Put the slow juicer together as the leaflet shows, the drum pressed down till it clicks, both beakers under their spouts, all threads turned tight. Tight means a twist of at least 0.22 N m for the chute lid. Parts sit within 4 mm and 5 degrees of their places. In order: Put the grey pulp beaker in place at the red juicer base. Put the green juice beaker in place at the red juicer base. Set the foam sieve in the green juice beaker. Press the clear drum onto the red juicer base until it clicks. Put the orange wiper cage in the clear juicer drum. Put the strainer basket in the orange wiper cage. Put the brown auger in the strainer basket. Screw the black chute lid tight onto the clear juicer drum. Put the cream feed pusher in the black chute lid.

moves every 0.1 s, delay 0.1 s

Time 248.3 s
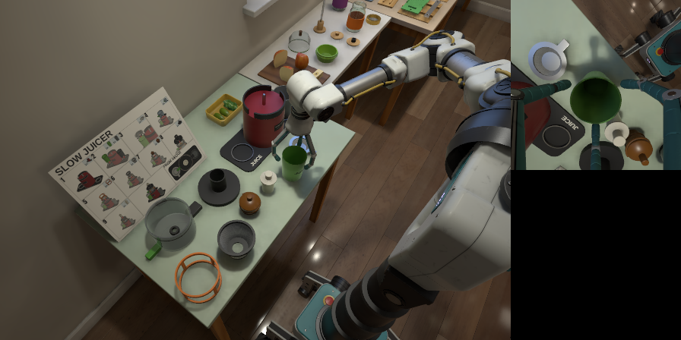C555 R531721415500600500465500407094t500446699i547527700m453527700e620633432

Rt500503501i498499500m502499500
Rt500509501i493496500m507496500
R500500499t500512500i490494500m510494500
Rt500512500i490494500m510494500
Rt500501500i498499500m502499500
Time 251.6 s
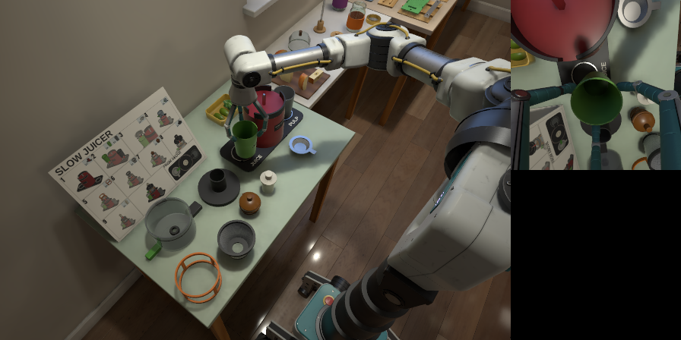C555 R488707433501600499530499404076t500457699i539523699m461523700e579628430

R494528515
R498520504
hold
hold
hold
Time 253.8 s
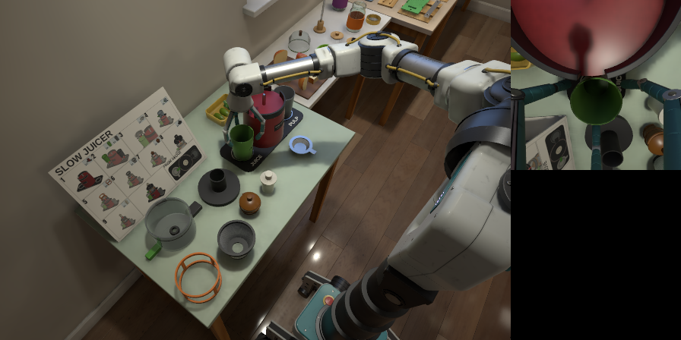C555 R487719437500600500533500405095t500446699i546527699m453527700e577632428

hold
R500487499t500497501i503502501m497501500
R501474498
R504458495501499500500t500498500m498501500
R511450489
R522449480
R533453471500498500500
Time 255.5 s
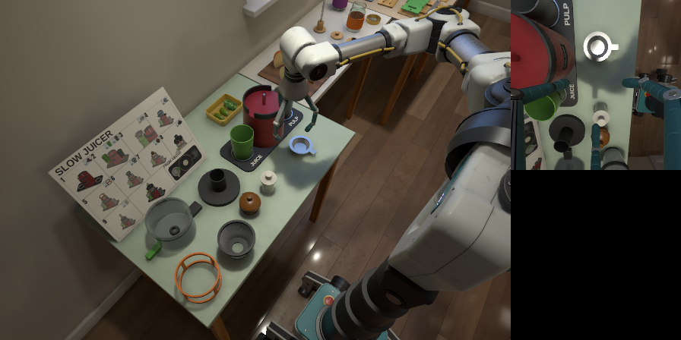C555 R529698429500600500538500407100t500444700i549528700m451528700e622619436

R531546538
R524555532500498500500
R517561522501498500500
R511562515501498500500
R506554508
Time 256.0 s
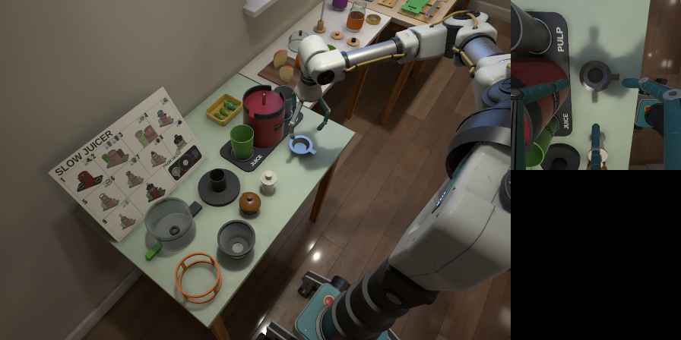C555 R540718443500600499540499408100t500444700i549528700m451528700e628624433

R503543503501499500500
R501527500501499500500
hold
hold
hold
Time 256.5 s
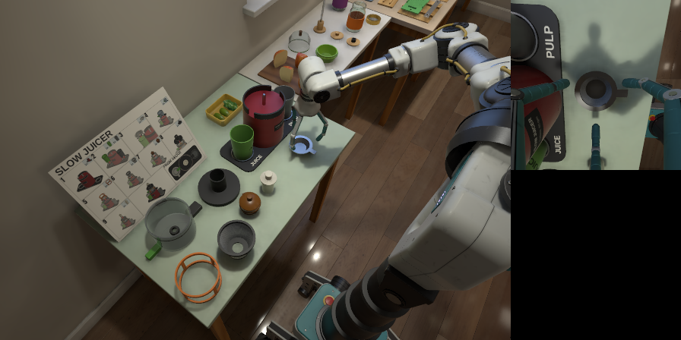C555 R541732445500600500542500409100t500444700i549528700m451528700e627629432

hold
R500505499
R501512499
R501519499e496505499
R500520499
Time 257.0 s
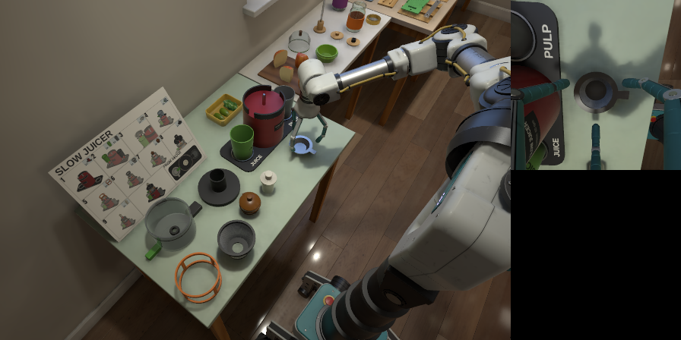C555 R541735445500600500542500409100t500444700i549528700m451528700e626630432

R500517499
R500511499500500501500
R501506498
R500502498
hold
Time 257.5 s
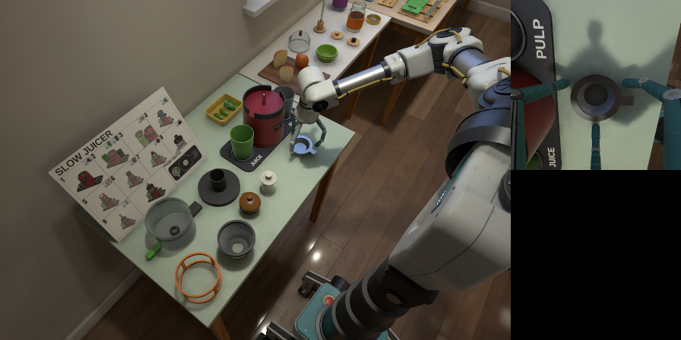C555 R541740445500600500542500409100t500444700i549528700m451528700e625631431

Rt500503500i498499500m502499500
R500499499t500508500i493496500m507496500
R500500499t500512500i490494500m510494500
Rt500512500i490494500m510494500
Rt500501500i499500500m501499500
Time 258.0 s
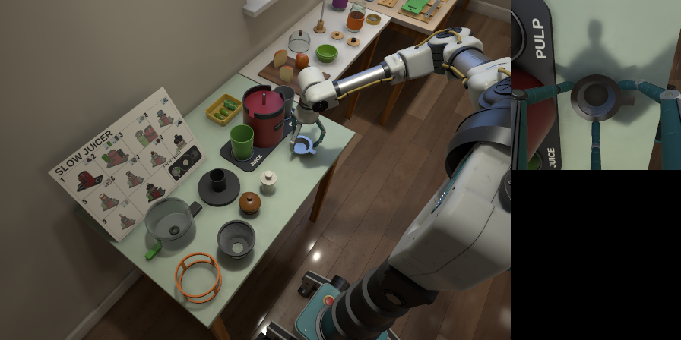C555 R541741445500600500542500409083t500453699i542524700m458524700e625632431

Rt500505499i493496499m508495499
Rt500510499i486492498m515491498
Rt500514498i482489497m519489497
Rt500514498
Rm518489497
hold
Rm518488497
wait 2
R500486498
R500472497500500499500
R498453496
R496440493
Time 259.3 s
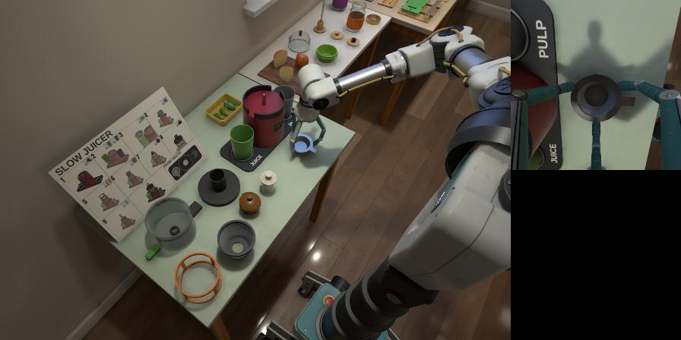C555 R541735444500600500542500409082t500454699i541524699m459525699e626629432

R492432488i482491497m517487497
R489428482
R485430475
R480433470
R473439464e481487507
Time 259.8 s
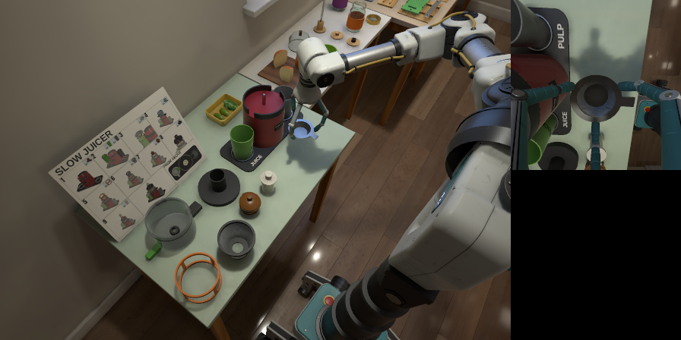C555 R536708438500600500542500409082t500454699i540524699m458524699e627621434

R467445460e471488508
R460454459i484490497m518489497
R454462462
R446472472
R440479485
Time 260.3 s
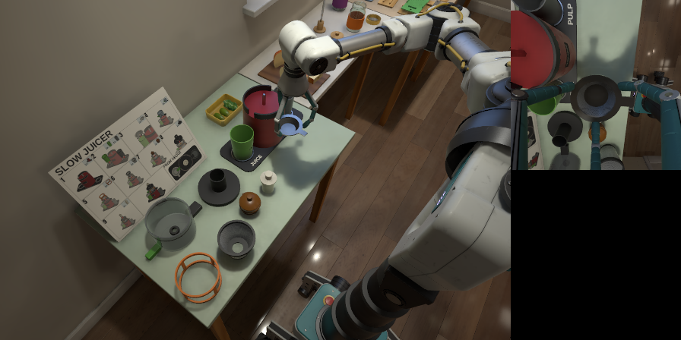C555 R521690423500600500542500409081t500454699i540524699m458524699e610619437

R436484503
R436486518
R441489528
R449495531
R459510529
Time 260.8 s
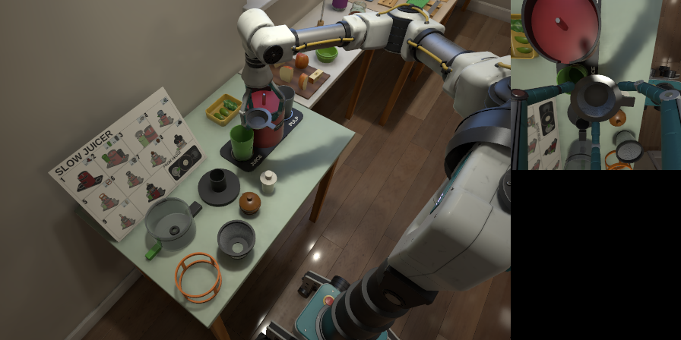C555 R494686431501600499542499409081t500454699i540524699m458524699e587618435

R468526524
R479544517i484489498m519489497
R487554511e488519491
R493552505e493520492
R497543502
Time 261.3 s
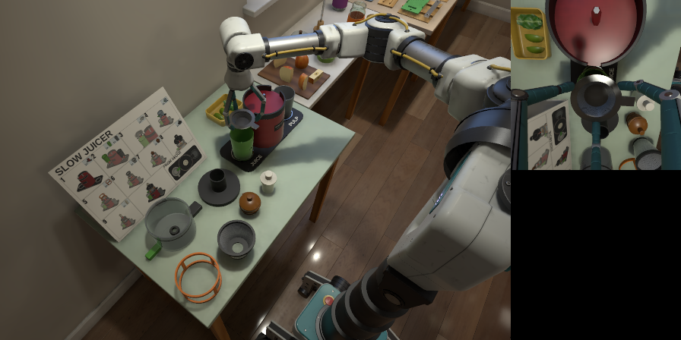C555 R487703437501600499542499409081t500454699i541523699m459524699e578624431

R499527500
hold
hold
hold
hold
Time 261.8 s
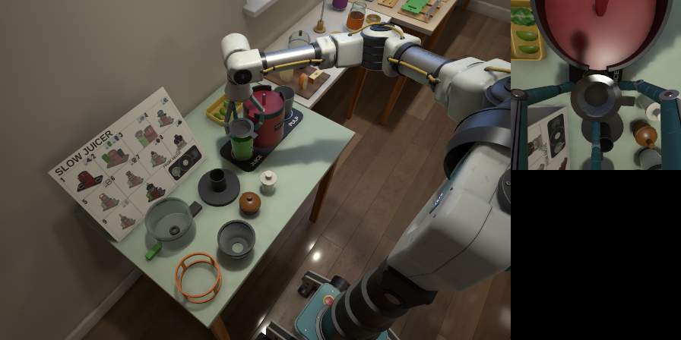C555 R487708437501600500542499409081t500454699i541523699m459524699e578627430

R500503498501500501500i483491497m517488497
R499507498
R500513498
R500515498
R500515498
R500512499t500510499i488492499m514491498
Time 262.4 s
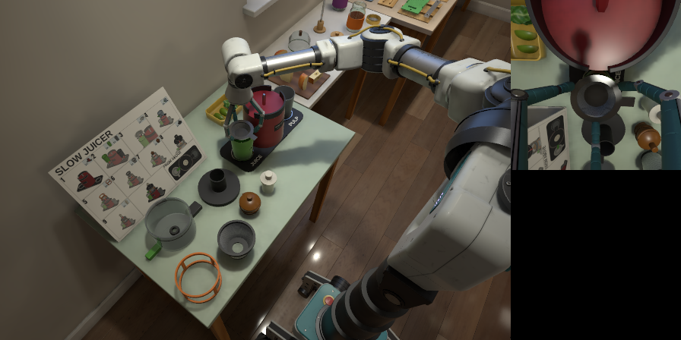C555 R486713437500600500542500409081t500454699i540524699m458524699e578629429

Rt500503500i496497500m505497500
Rt500499500i501500500m499500500
Rt500499500i501501500m499501500
Rt500498500i501501500m498501500
Rt500498500i501501500m498501500
Rt500494500i504503500m495502500
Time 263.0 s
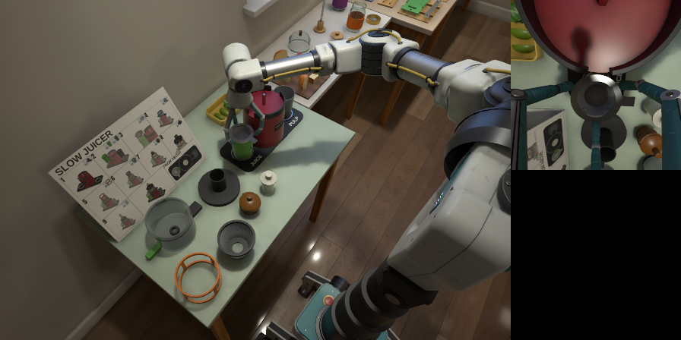C555 R486715437500600500542500409087t500451699i543525699m456525700e577630429

Rt500493500i506503500m495503500
hold
hold
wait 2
R499489497t500495500i505503500m496503500
R497480494t500489500i510505500m491505500
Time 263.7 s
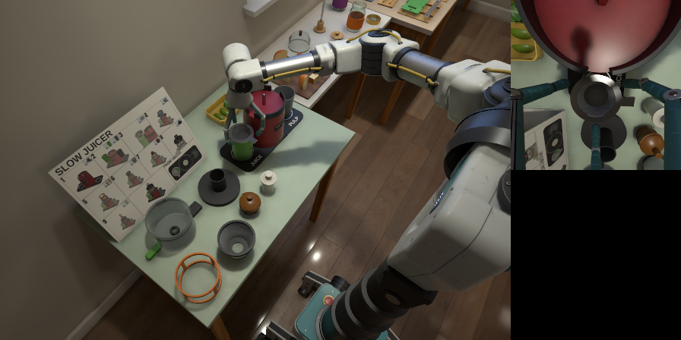C555 R486715437500600500542500409100t500444699i548528699m451528700e578630429

R490475484500501500500t500485500i513508500m487507500
R482477472t500484500i514508500m485508500
R473483457t500486500i512507500m488507500
R465489447t500492500
R461494441e460500481
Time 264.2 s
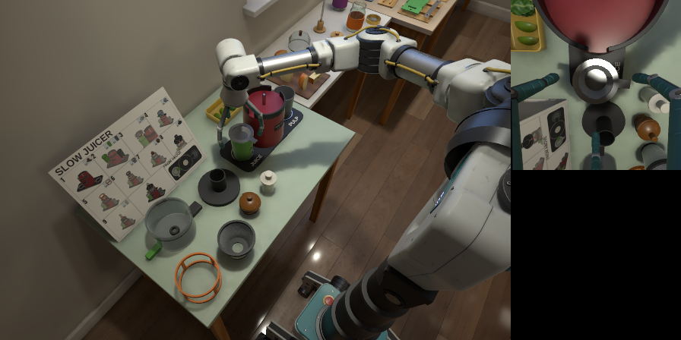C555 R480708429500600500541500409145t500420699i568539700m432539700e571629427

R460498439e457502477
R459500438
R460502437
R460502437500500500500
R460502437
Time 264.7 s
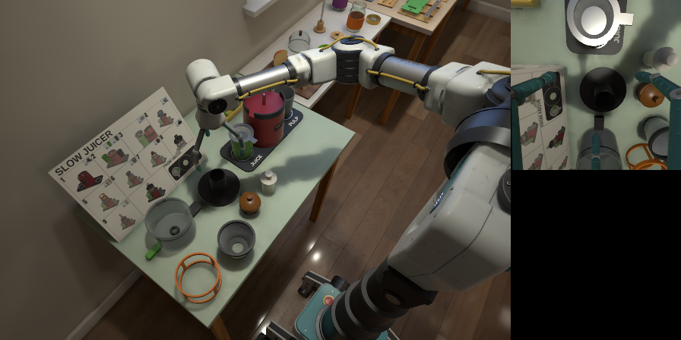C555 R464708405500600500541500409148t500419699i570540700m431540700e553630416

R460502438
R460503438
R460503438
R460503438
R460503440e459495446
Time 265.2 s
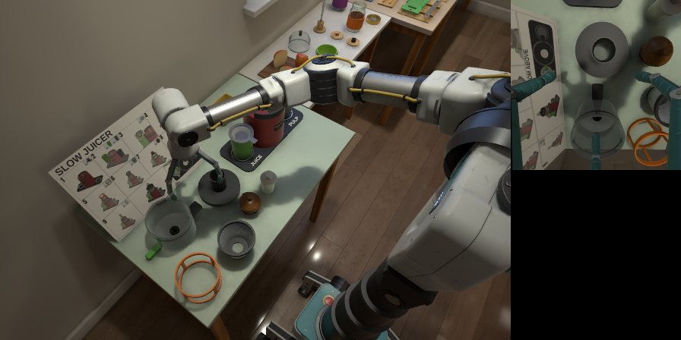C555 R448709380501600500541500409148t500419699i570540700m431540700e536631398

R463504443e462494445
R468505452
R476505462
R485504476
hold
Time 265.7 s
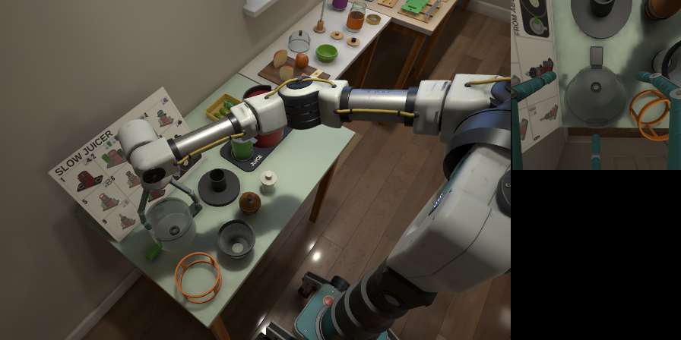C555 R435711361501600500541500409148t500419699i570540700m431540700e524629379

hold
hold
hold
hold
hold
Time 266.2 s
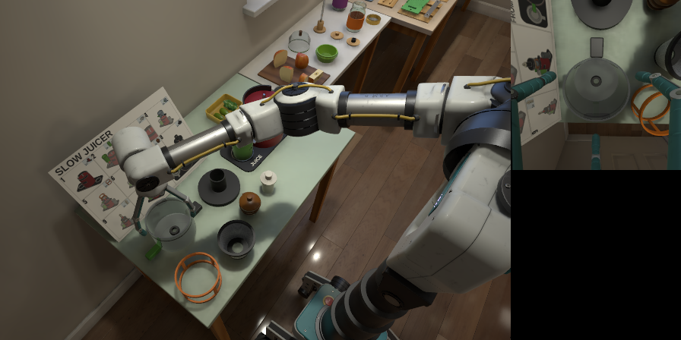C555 R433712359500600500541500409148t500419699i570540700m431540700e523629378

hold
R502499500
hold
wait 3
R501507499
R501516499
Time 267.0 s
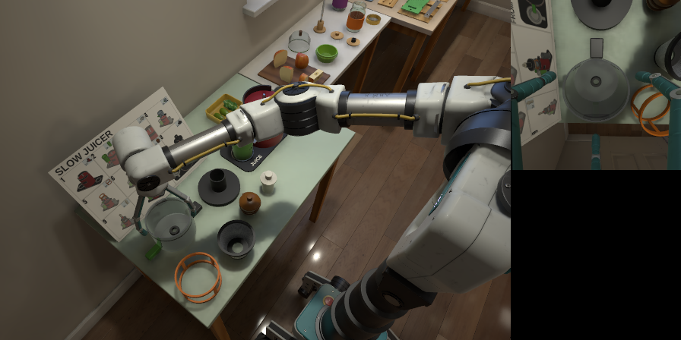C555 R434712359500600500541500409148t500419699i570540700m431540700e524630378

R501526498
R501529498
R501525498
R501518499t500503500i498499500m502499500
R500510499t500509500i493496500m506496500
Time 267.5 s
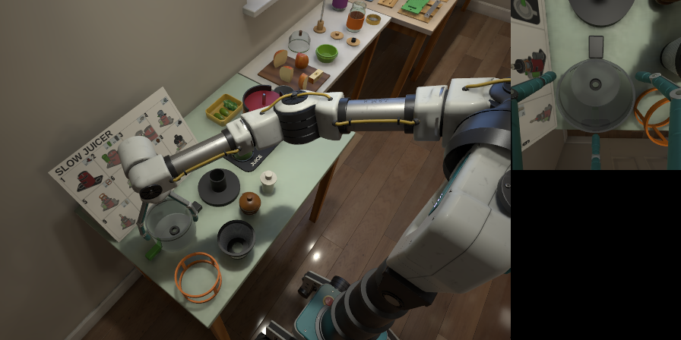C555 R434722359500600500541500409148t500419699i570540700m431540700e524634374

Rt500512500i490494500m510495500
Rt500512500i490494500m510495500
R501500499t500502500i499499500m501499500
Rt500519501i477487501m523486501
Rt500538499i453473497m547472497
Rt500552495i436463489m564462489
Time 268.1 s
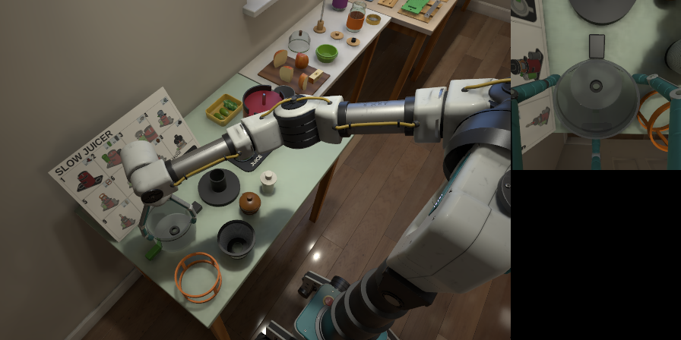C555 R434724359500600500541500409130t500430699i562536699m437537699e524634374

hold
R501493499m564462489
R502482499i437462489
R504466503t500548496
R508449510e506480532
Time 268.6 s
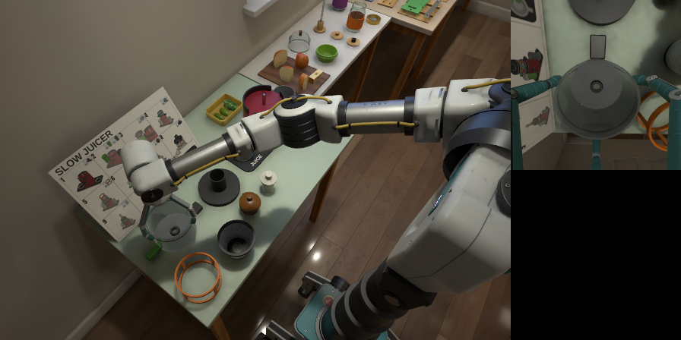C555 R434722359500600500541500409128t500432699i561537700m438537699e524633376

R514440518
R520437527499501500500
R526440534
R530445540
R533450545
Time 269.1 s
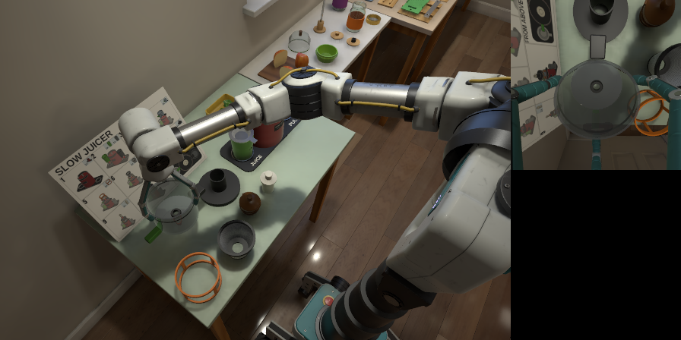C555 R440700368500600500540500408128t500432699i561537700m438537699e531625395

R536456549
R537461551e534485544
R539465553e536485542
R539468554e538485540
R540471555e539486537
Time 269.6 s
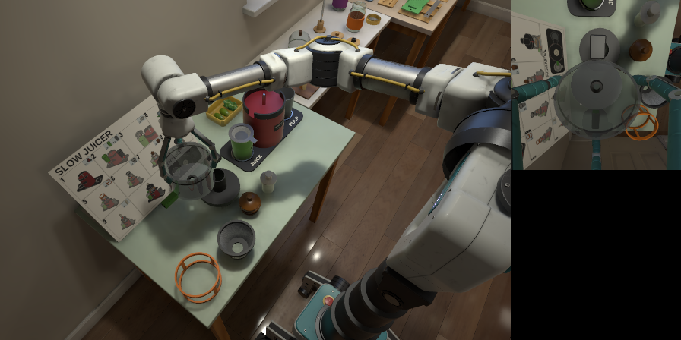C555 R454684389500600499540499408128t500432699i561537700m438537699e546620413

R541475555e540488534
R541477556e541489531
R541479557e543489529
R541481557
R542482557501501500500
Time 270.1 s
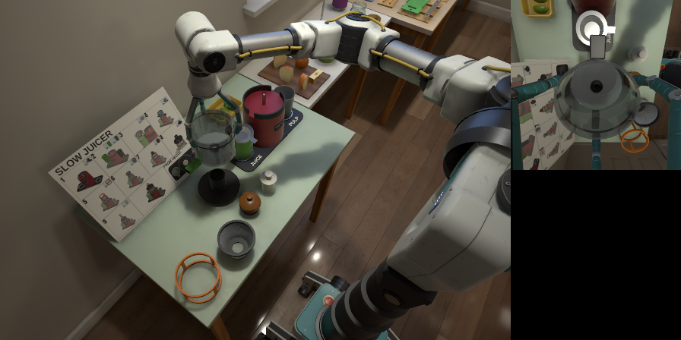C555 R471675412500600499540499408128t500432699i561537700m438537699e563615426

R542483557
R543485557501501499500
R542485558
R542487558
R542488558
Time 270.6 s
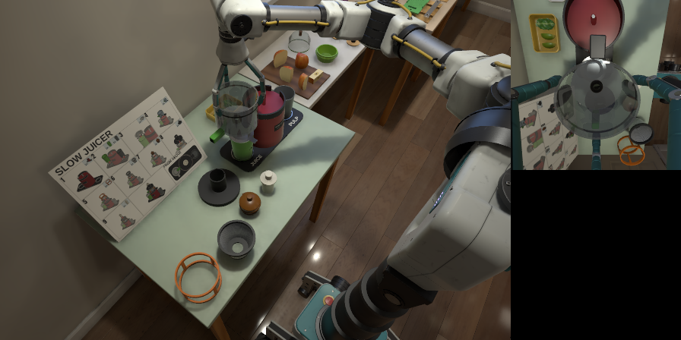C555 R487669435500600500539500408128t500432699i561537700m438537699e580612434

R542491557
R541494555e533494508
R535500548e528494506
R527506536
R517508523
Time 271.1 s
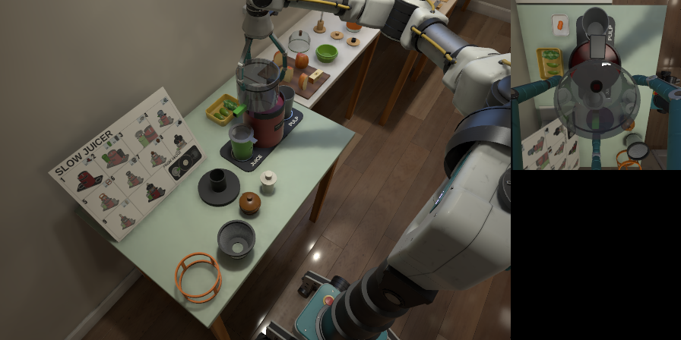C555 R504668459500600499539499408128t500432699i561537700m438537699e592610437

R509505511
hold
hold
hold
R500498498500501500500
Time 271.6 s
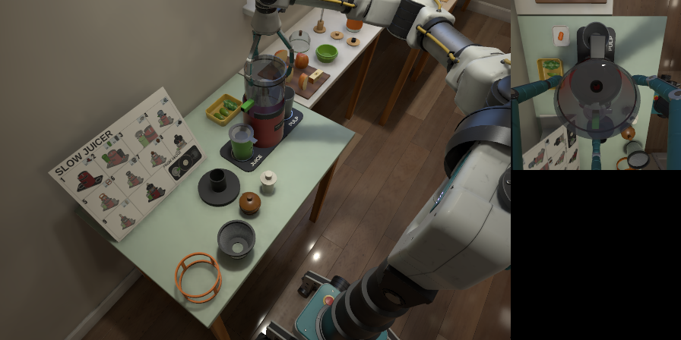C555 R506670463500600500539500408128t500432699i561537700m438537699e594611437

hold
R500500498
R499503499500499500500
R499507499
R499512499
R499515499
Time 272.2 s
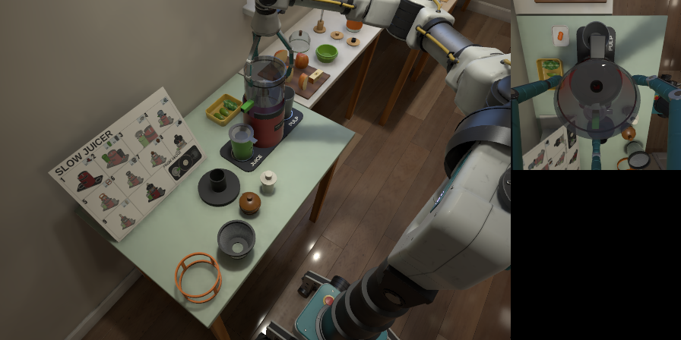C555 R506672463500600499539499408128t500432699i561537700m438537699e594612437

R500516498
R500515498
R501514498
R500511498
hold
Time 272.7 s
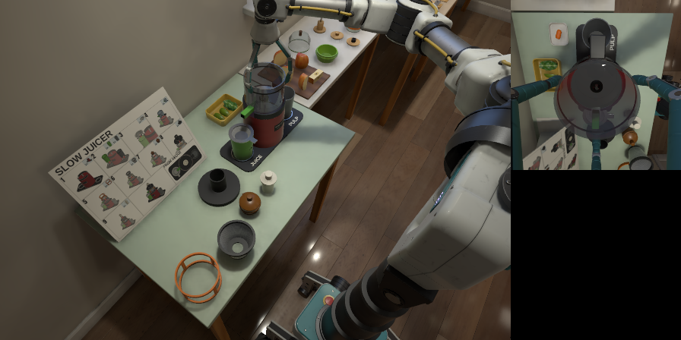C555 R506679463500600499540499408128t500432699i561537700m438537699e594615437

hold
hold
R501498498
Rt500549496i437463489m565463489
hold
hold
R500497498
R500496498
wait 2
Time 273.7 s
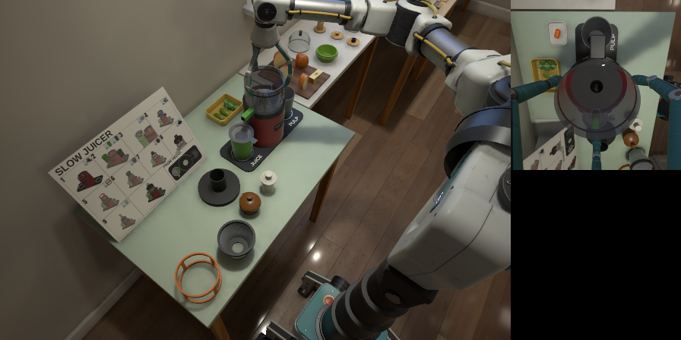C555 R506681463500600500540499408128t500432699i561537700m438538699e594615437

R500501498
R500506498
R500511498
R500512498
R500512498
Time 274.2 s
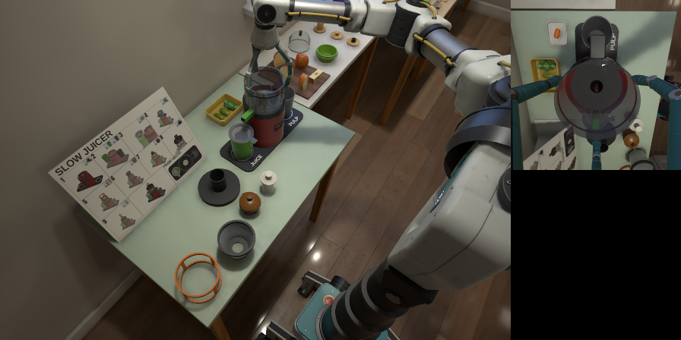C555 R506683463501600500539499408128t500432699i561537700m438538700e594616436

R500514497500500501500
R500518498m564461489
R500521498t500549495i437462489m562462489
R500522498
R500520497
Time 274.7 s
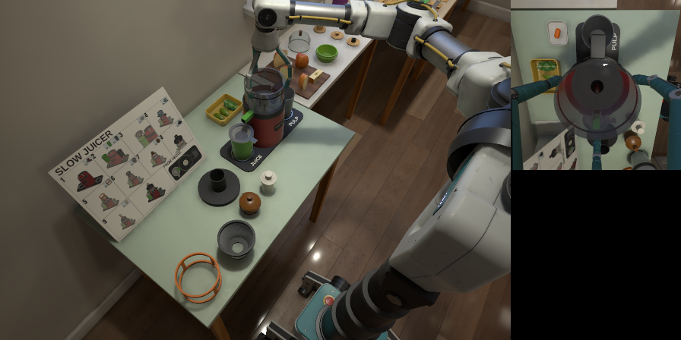C555 R506684463499600500539501408128t500433699i562537699m438538699e593617436

R500512497
R500504497
R500500497
R501497497
R501496496
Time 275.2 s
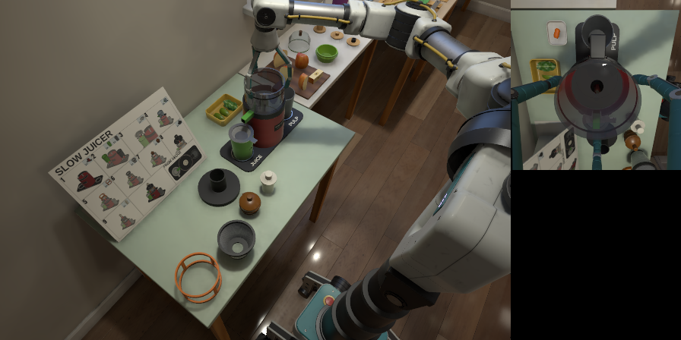C555 R506684463500600500539500408128t500433699i562537699m439538699e593617436

hold
hold
hold
R500497497
R500498497t500525500i467480500m533480500
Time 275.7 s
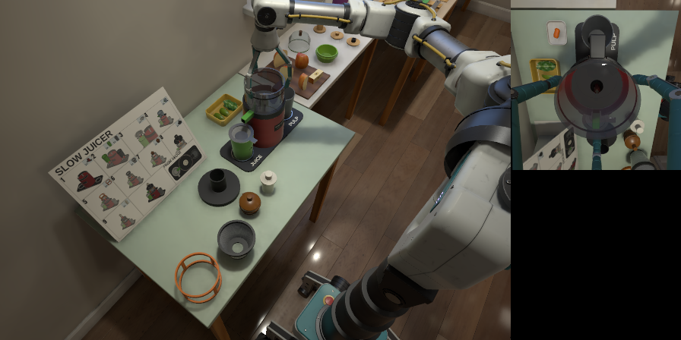C555 R506684463500600500539500408128t500432699i562537699m438538699e594617436

Rt500501500i500500501m500500501
Rt500499500i501500500m499500500
Rt500499500i501501500m499501500
Rt500499500i501501500m499501500
Rt500499500i501501500m498501500
Rt500490501i507504500m493503500
Rt500487501i508504500m492503500
Rt500492501i505502500m495501500
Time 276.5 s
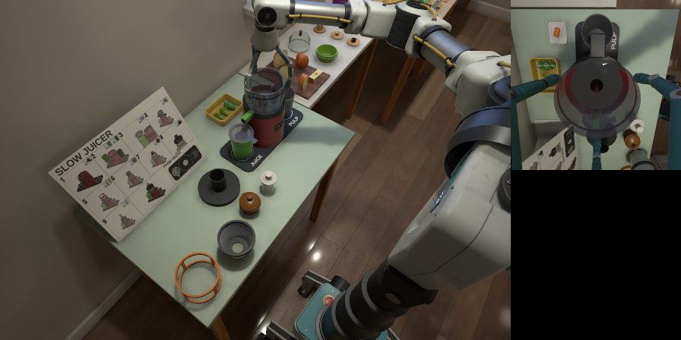C555 R506683463500600500540500408146t500422699i569541700m432541700e594617436

Rt500499500i500499500m500499500
Rt500502500i498498500
Rt500502500
R500492498
R500480498
R499467495t500505500i496498500m504498500
R497458489e496481503
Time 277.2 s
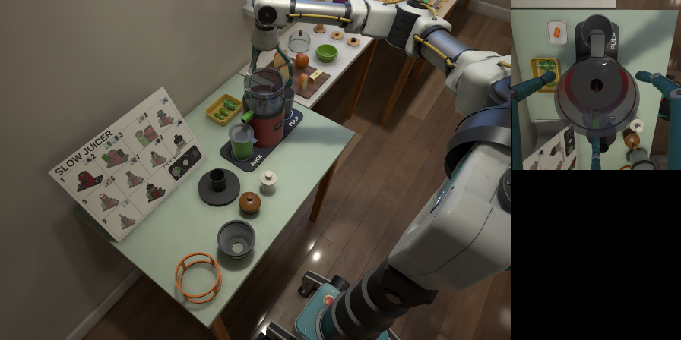C555 R506681463499600500539500408149t500419699i570540700m430541700e594615437

R493459476t500505500i496498500m504497500
R487467460t500505501i494497501m505496501
R483481445t500514502i483490502m516490502
R479493435t500499500i500500499m500500499
R478503430t500495499i505503499m495503499
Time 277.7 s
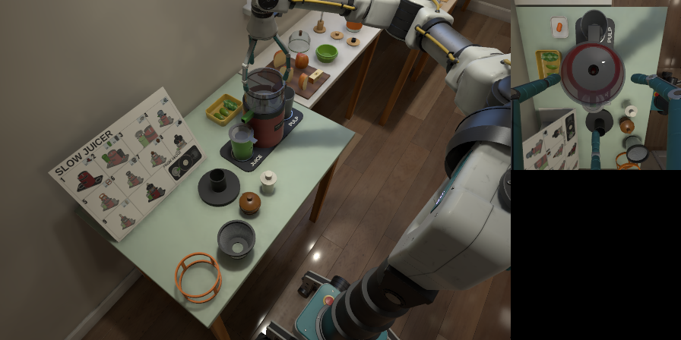C555 R502668450499600500540500408118t500433701i556532701m443532701e591611437

R477511429
R478516429
R478519430
R478520430e473513490
R478522430
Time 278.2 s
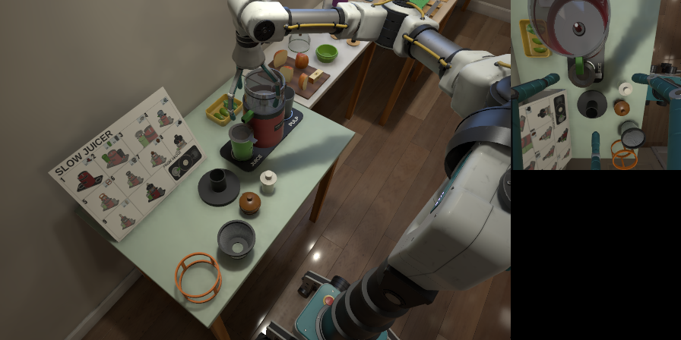C555 R493673423500600500539500408136t500425700i564537700m435537700e581617433

R477522431
R478523431
R478523431
R478523431500499500500
R478523431
